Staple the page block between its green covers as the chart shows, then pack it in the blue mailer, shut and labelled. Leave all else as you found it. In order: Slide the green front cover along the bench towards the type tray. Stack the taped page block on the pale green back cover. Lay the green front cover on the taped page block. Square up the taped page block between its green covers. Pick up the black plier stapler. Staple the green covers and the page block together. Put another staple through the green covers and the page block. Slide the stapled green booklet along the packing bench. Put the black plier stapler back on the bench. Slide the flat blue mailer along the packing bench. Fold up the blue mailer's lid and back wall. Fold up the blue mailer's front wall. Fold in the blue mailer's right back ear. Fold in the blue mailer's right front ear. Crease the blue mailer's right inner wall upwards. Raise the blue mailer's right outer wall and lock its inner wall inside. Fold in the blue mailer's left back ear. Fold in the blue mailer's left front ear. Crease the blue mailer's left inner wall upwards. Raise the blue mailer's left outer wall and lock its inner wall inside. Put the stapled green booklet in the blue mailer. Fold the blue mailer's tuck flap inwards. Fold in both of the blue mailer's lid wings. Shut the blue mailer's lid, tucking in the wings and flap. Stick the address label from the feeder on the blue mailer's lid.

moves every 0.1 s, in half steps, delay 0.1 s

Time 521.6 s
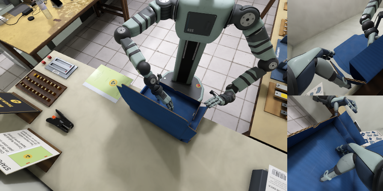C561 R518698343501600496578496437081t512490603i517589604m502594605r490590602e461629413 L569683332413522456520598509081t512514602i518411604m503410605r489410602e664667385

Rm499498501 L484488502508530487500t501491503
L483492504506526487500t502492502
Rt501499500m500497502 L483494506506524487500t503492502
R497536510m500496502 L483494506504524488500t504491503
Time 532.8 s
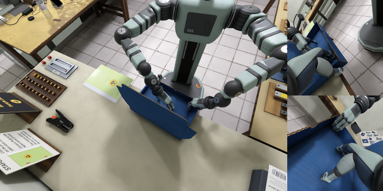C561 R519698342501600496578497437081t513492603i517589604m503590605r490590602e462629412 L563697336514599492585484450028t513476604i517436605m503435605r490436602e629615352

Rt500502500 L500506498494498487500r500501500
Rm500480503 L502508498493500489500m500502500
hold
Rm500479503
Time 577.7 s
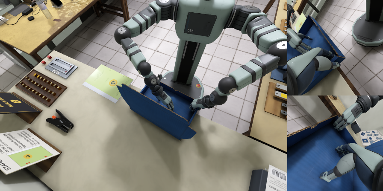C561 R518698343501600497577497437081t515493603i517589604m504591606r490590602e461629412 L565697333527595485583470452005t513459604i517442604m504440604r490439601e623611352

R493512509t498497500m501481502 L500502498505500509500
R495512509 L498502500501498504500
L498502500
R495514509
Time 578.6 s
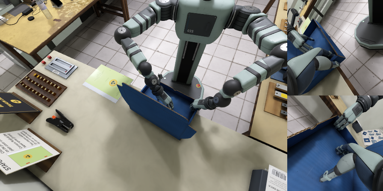C561 R518697343499600500578500437081t513489603i517589604m504582606r490590602e462627411 L565697333520597489584477451005t512458604i517441604m504439605r490439602e627612352

Rm499497501
Rm499498501
Rm499499501
Rm499500501
Rm499501501
Rm499503501
Rm499504501
Rm499505501
Rm499506500
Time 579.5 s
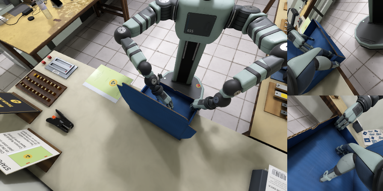C561 R518697343499600500578501437081t513489603i517589604m504584606r490590602e462627411 L565697333520597489584477451005t512458604i517441604m504439605r490439602e627612352

Rm499506500
Rm499507500
Rm498508500
Rm498509500
hold
Rm498510499 Lt505473484m500509496
R495514493m498510499 L495502493500496498500
R484512473506496503500m498511499 L485502480500492500500
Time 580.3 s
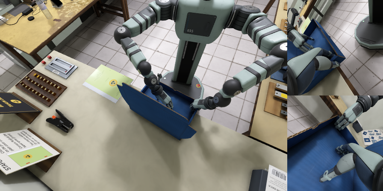C561 R517697343499600500578501437081t513489603i517589604m504587605r490590602e462627412 L565697333521597489584476451005t513458604i517441604m504440605r490439602e627612352

R474512456506490503500 L474502470500490500500
R471510449504490503500 L469502465500490500500
R469508451503490505500m499502500 L468502467498490498500
R471508451503490505500m499501500 L470500469498490500500
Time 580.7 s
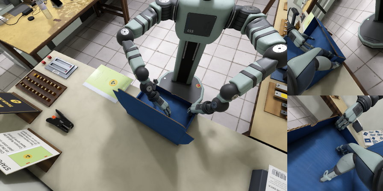C561 R512697334499600500581501442081t513489603i517589604m503595605r490590602e466626407 L560697326521597491587477457005t512458604i517442604m504440604r490438602e621613351

R479506463503492505500m499500500 L477500477498490500500
R490506482m499499501 L488500488
Rm500497501
R500506502502500502500m501496501
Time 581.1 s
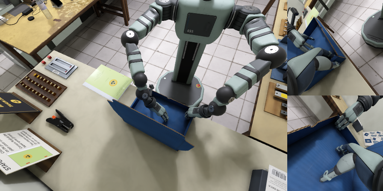C561 R508697327498600501584502446081t513489603i517589604m502596604r490590602e473625401 L556697322522597491589476461005t512458604i517442604m504440604r490438602e615614351

Rm501495501
Rm501493502
Rm501493502
Rm501492502
Rm501491502
Rm501490502
hold
R497508506m502489502
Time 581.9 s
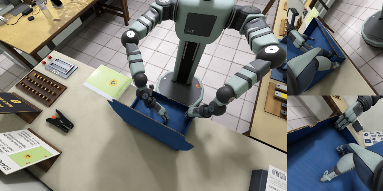C561 R508697327499600500584501446081t513489603i517589604m503592605r490590602e473625401 L556697322522597491589476461005t512458604i517442604m504440604r490438602e615614351

Rm502489502
Rm502489502
R497506506m501489502 Lt505476487i500510497m500507498
R497492506m501489502 L498500500502500502500t502489496i500504499m500503499r500502500
R497474506 L496500499503500508500t500501500i499500500m500499500r500499500
R501442506m500498500e496476501 L496500501505502511500i500499500
R507416509m499506499 L499498504505502511500i500499500m500499500r500499500
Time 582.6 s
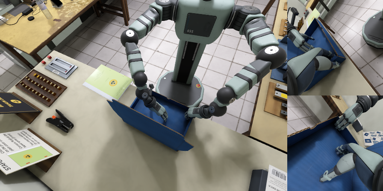C561 R508695327498600501584502446081t513489603i517589604m504582606r490590602e472623401 L556697322519598492590480461007t512460604i517441604m504439604r490438602e616614351

R509404511m499508499 L499496504505502511500t500499499i500499500m500499500r500498500
R506408513 L497496506504502513500t500501499i500498500m500498500r500497500
R488432529496512497500 L497496504504502513500t500508499i500493500m500494500r500494500
R465464548493526495500 L498496502507502511500t501515499i500489501m500490501r500491500
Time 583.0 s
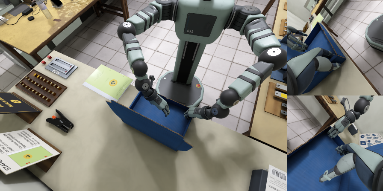C561 R509676329497600501584503446081t513489603i517589604m504589606r490590602e470614404 L555696322511599496590489459010t512461604i517439604m504438604r490436602e619616351

R451482558489536494500 L497470504505502507500t501518500
R449484559487536494500 L495438505t500516500i500496500r500496500e504478501
R451482560487536494500e445520591 L499420504t500509501m499500500r500500501
R453484560489536494500e453522592 L504418503500498502500i500501500r500502500
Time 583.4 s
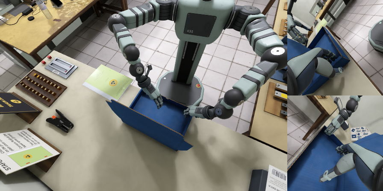C561 R500670339501600494569495428081t513489603i517589604m503589606r490590602e455614421 L554690322505600499590495457038t513479604i517429605m504428605r490428602e621614351

R453484558489536494500 L513436496499490506500i500502501m500502500
R454484556489536494500 L520460489500478514500i500503500m500503500r500503500
R456484556487536494500 L527476484501472518500m500503500r500503500
R456484556487534494500 L531478484501470518500i501503500m500503500r500503500
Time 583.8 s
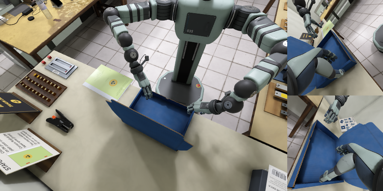C561 R489667352502599485547485413081t513489603i517589604m503589606r490590602e447618442 L555677321500600498594499465040t513483604i517431606m503430605r490430602e629609352

R454484556489534494500 L529476484499470518500i501503500m500503500r500503500
R451484558489536494500 L527474484499470520500i500503500m500503500
R453484558489536494500 L526476486499470518500i500503500m500503500r500503500
R453484558489536494500 L526476486499470518500i500503500m500503500r500503500
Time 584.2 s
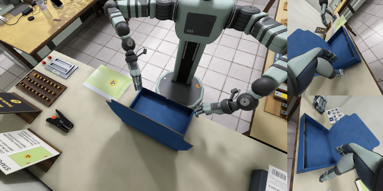C561 R479664363501597475522475406081t513489603i517589604m503589606r490590602e445620462 L560672317486599497598513486036t513483604i518435605m503434605r490433602e643613355

R456484556489536494500 L526476486499470520500i500503500m500503500r500503500
R456484554489534494500 L527476484499470520500m500503500r500503500
R470488538492522497500 L527476484499470518500
R488496516496510499500 L526476486499470518500
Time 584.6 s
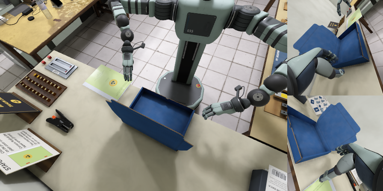C561 R468660375498594467495467406081t513489603i517589604m503589606r490590602e448622480 L565666313474596492596527508032t513483604i518438605m503438605r490437602e656617360

L526476486499470518500
L527476484499470520500
L524476485499470520500
L524476487499472518500
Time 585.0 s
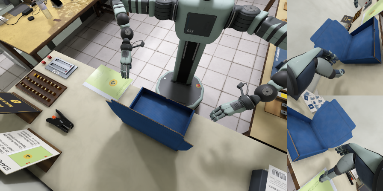C561 R467660377497594465491465407081t513489603i517589604m503589606r490590602e449623483 L570661310463592485587540529032t513483604i518439605m503439605r490438602e665619366

L517484492498480512500
hold
hold
hold
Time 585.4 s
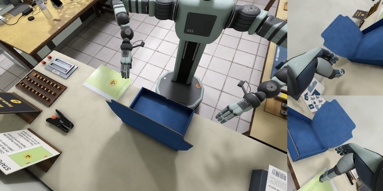C561 R467660377497594465491465407081t513489603i517589604m503589606r490590602e449623483 L573657307458588479578547541032t513483604i518439605m503439605r490438602e669621369

hold
L503498505
hold
R502498502
